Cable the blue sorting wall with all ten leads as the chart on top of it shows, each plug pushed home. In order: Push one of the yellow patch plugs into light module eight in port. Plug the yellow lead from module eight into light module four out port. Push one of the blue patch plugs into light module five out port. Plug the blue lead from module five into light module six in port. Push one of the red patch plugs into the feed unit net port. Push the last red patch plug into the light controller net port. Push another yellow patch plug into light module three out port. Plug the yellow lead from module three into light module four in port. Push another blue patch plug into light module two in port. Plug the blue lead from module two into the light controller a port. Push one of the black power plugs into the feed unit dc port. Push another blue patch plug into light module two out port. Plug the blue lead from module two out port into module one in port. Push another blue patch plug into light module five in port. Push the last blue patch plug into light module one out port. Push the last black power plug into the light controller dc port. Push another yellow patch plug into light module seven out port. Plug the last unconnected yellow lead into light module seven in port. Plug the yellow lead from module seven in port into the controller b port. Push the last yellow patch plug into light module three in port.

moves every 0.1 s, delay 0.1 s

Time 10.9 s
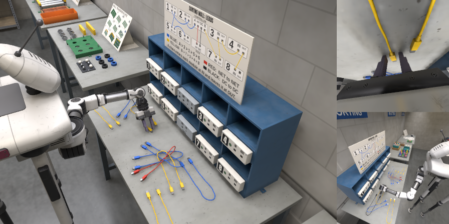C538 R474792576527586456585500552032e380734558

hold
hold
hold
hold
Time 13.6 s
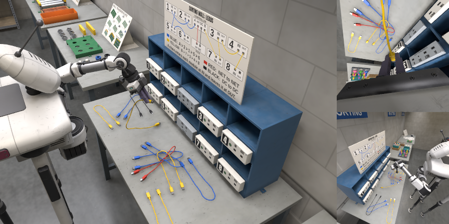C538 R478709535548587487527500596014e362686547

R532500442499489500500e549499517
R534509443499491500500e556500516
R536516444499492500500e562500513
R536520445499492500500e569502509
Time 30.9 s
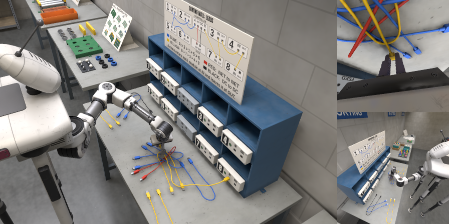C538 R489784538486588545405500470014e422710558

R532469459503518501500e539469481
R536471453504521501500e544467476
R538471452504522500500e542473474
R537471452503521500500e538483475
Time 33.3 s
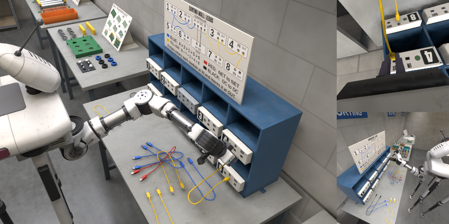C538 R570726458556576531451501587014e477688507

R500500501
hold
hold
R500500500
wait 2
R504501501499500502500
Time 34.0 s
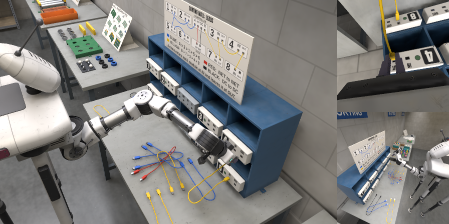C538 R570726458557576531451501587014e477688507

R507501502499500504500
R507501502
R506500503
R506500504
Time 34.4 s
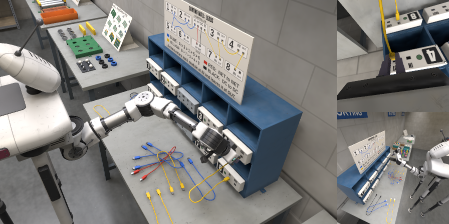C538 R572727459554579531451500587014e478689506

R506500504
R507500503
R507500504
R508501505
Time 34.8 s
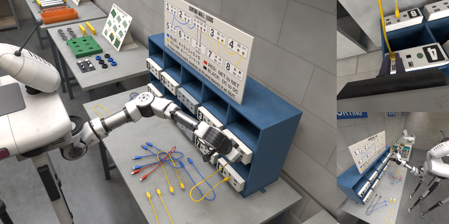C538 R575726460554579531451500587014e478690505

R509502506501500499500
R511502506
R511502507
R510502506
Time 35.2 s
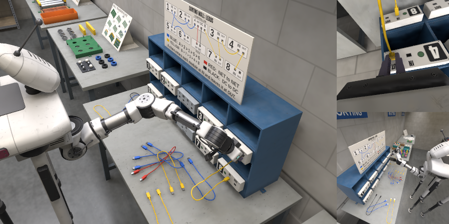C538 R576726461553579531451499587014e479691504

R511503507
R511503507501500497500
R511503506
R507502504500500498500e498496501
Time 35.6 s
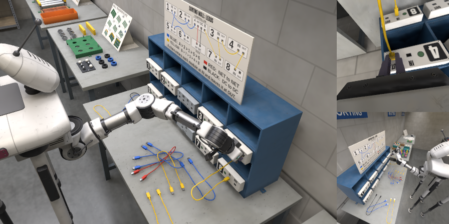C538 R576726461553579531451499587014e479691504

R504502502e498496501
R500501501
R498501499500500499500
hold
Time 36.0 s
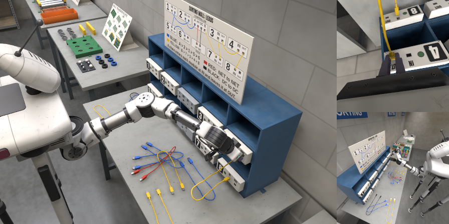C538 R576727461554578531451500587014e479690504

hold
R500500500500500500500
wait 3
R499500500500500500514
hold
hold
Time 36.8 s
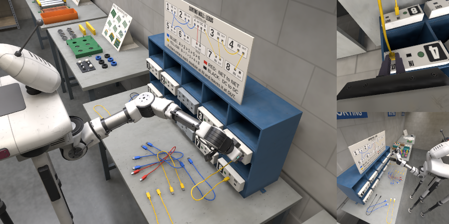C538 R576727461555578531451500587014e479690505

hold
R500499499
R494494496500500501500
R486488492499500501504
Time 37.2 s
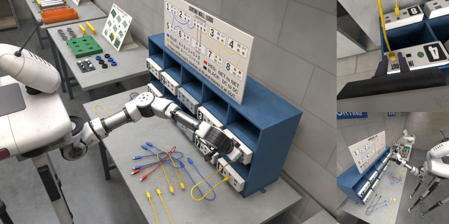C538 R576727461554578531451500587028e479690505

R474487486
R464491481500499500500
R454498489500494501500e495501511
R448504504499487502500
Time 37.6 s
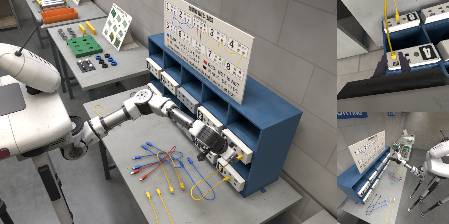C538 R567722456554578531451500587032e477687506

R447511523499481502500e487498523
R450514537499477502500e483492525
R453517544499474502500e482496527
R455519545498474502500e482502528
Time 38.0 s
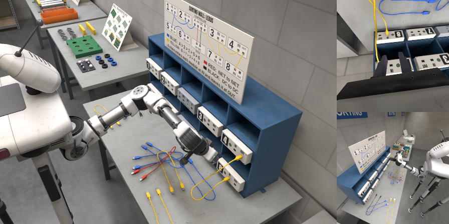C538 R546725462545580541432500574032e472686515

R455523545498474502500e482507529
R456525544498474502500e479503528
R456528543498475502500e476500528
R457529542498476502500e472491525
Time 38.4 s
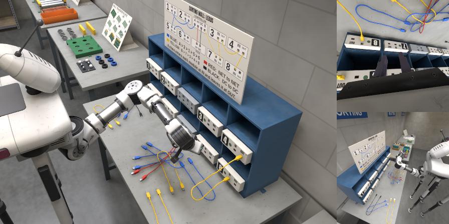C538 R528734480527581551411500546032e464687526

R457531542498476502500e472495525
R458531541498476501500e472504526
R458531541497476501500e471512528
R458530541497476501500e469514528
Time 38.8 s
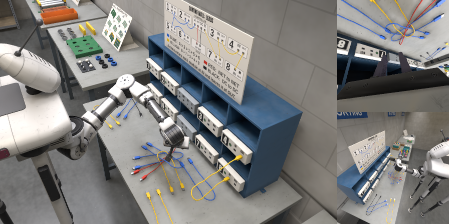C538 R511746497508583555401500515032e453686537

R458530541498476500500e466510526
R458530541498476500500e463498520
R459530541498476500500e461497519
R459529541498477500500e459504520
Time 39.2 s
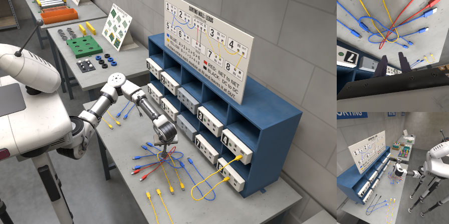C538 R494758513490585552402500481032e439690547

R459530540498477499500e459514520
R459530540498478499500e456513518
R465530534499481499500
R473531527499486500500
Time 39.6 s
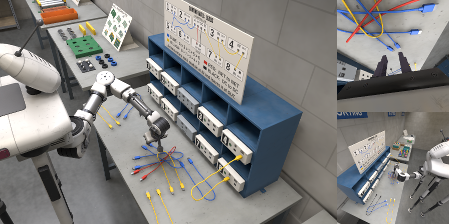C538 R478770530476587544413500451032e422693555

R484527517499492500500
R492520509
R497511503
R499506501
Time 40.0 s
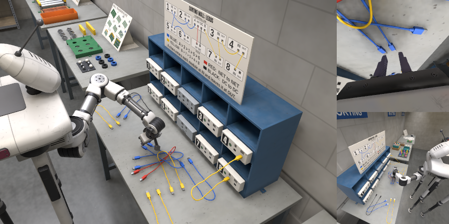C538 R470781538470587539420500439032e414699558

hold
R500501501
hold
hold
hold
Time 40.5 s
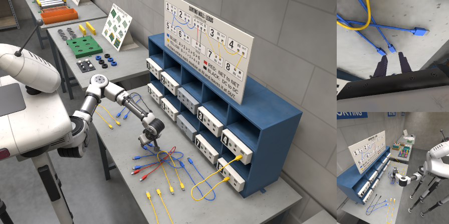C538 R469783538470587539420500440032e414700558

R498508502501500500497
R496516503502499501500
R496518503
R498515502e504506500
R499513501
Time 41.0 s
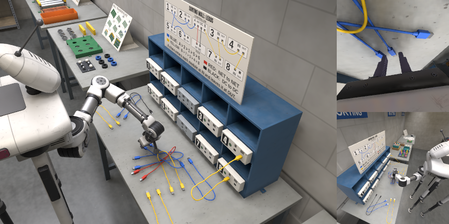C538 R468787539469586540421500439029e415702559

R500511501
R500507500
R500503500
R500502500500500500500
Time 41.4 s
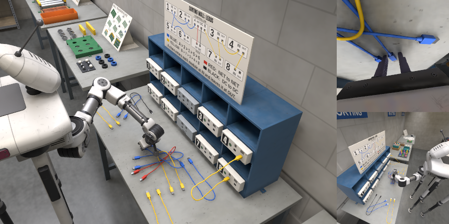C538 R468791539469586540421500439029e415704559

R500502500500500500471
hold
hold
hold
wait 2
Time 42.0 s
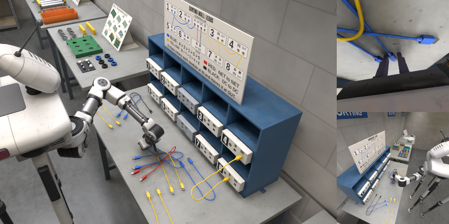C538 R468791539469586541421500439017e416704559

hold
hold
R501491500
R501478500500501500500
R502463498501505501500e496476496
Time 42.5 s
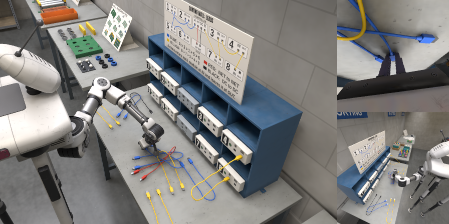C538 R468789539469586540421500439014e415704559

R504453496502510501500e497468493
R508444493504518502500e498461490
R511438490506525503500e498458487
R513435488507529503500e497457484
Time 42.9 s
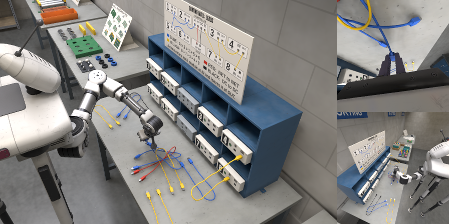C538 R470770537476584549411501455014e414692556

R514435488508530503500e492470489
R514435488508531502500e486481493
R514435489508531501500
R514434489508531500500
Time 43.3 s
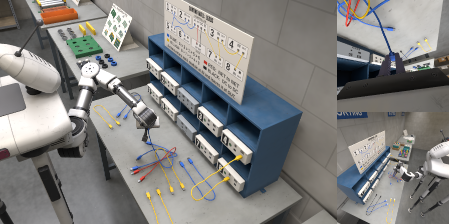C538 R476744532497577563400500496014e410679552

R514434489508531499500
R514435488508531498500e470489495
R514435489507530497500e470496498
R514434489507530496500e472504502
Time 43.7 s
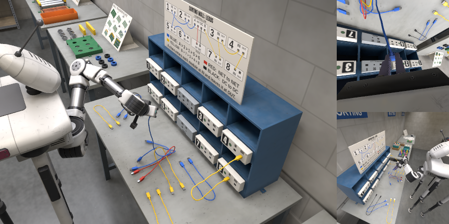C538 R481717527527570566408499538014e400673549

R513435490507529495500e476511505
R510441493507524494500e481512505
R506448496506518494500e486509503
R502454498505512494500e490505501
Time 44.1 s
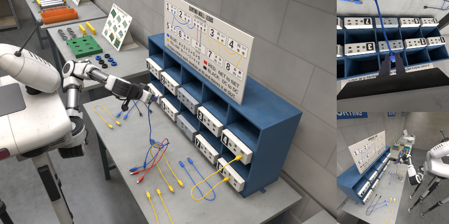C538 R486692523554562557427499569014e390675550

R499458500505508494500e492501499
R497461502506504493500e492498498
R495461504506502493500
R494461504506501493500
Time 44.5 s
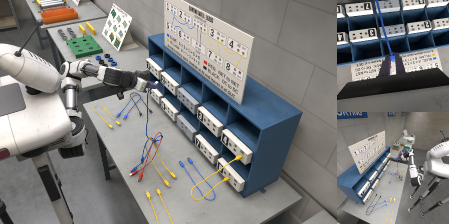C538 R486676523565552556435500576014e386676550

R494461504506500493500
R494462504506500492500e493494495
R494461504507501492500e492495495
R494461504507501493500e493495496
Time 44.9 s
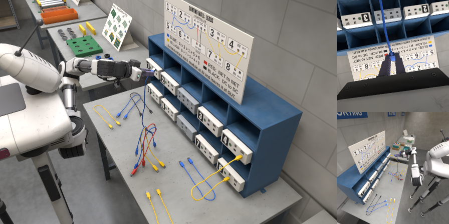C538 R483660525570541559435500576014e384674549

R494465505506500494500e495497497
R491483512502498497500e492503500
R489502518498497501500e489509503
R492509516
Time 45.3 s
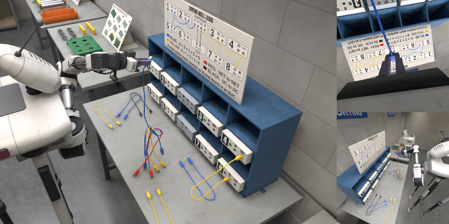C538 R480649528572533562435500576014e381673547

hold
hold
hold
hold
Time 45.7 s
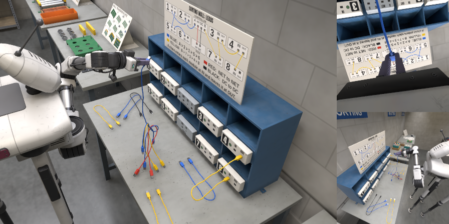C538 R479651531570535562434500575014e379675548

R495520512496497505500
R490541524492494509500
R486553531489493511500e485523507
R486553531489493511500e485522505
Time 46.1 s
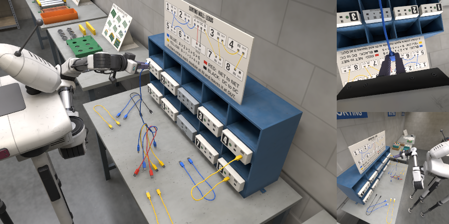C538 R476662537564545563430500572014e378679550

R486552530488493511500e486523505
R487552530488492511500e486521504
R487552530488493510500e478511496
R486551531488493510500e477510495
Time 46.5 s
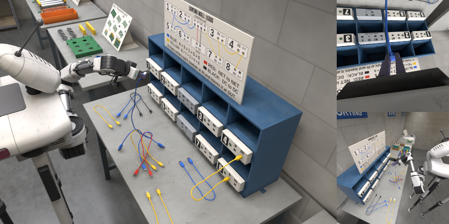C538 R471683550550563559423500564014e372688552

R486551531488493509500e482515498
R488552532489494509500
R489551533490496508500
R490550534491498507500
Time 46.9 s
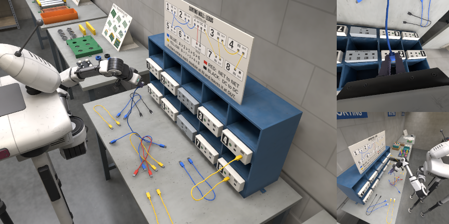C538 R466704562536578552418499557014e364694551

R491550536492501505500e490532502
R493551539494503504500e489532500
R495551541496506503500e490533499
R497551543497509503500e494538500
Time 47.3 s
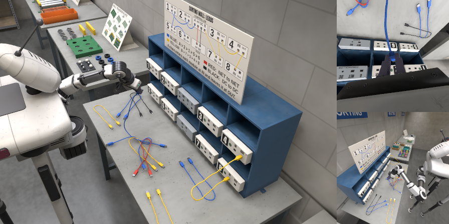C538 R462724577531585543419500559014e360707552

R499550545499511502500e498544500
R499550546500512501500e500543499
R500549546500513500500e501536498
R500548547501514500500e503530498
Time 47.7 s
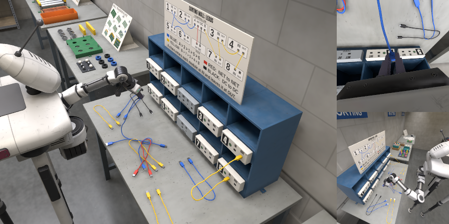C538 R462745595535587535430500571014e359724552

R501548547501514499500e506525499
R502547545501513499500
R507540541501511500500
R513532535501509500500
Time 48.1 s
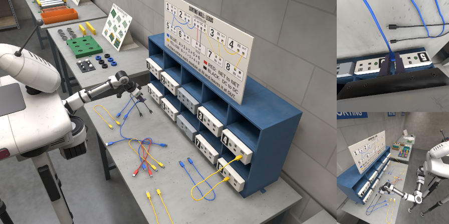C538 R462764614541587528444500583014e362735551

R519523529501505500500
R523515524501503500500
R523508517
R518504511
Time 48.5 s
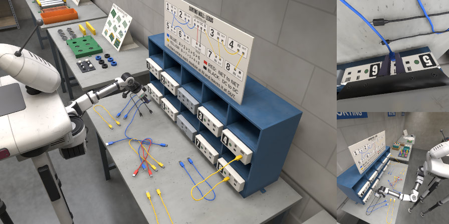C538 R470773625543587525451499587014e372739555

R511501506e511496504
R505500503e504496502
R503499501
hold
